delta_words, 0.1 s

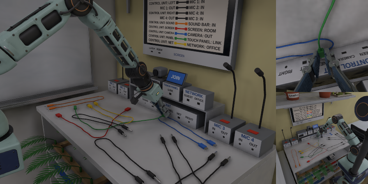R 120 448 1046, 46 81 37, -62 0 78, 14. Base. Camera 1309, 0 32 95, 100 0 0

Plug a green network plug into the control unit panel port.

R right 4 away 4 tipaway 0 close 13 B500500500
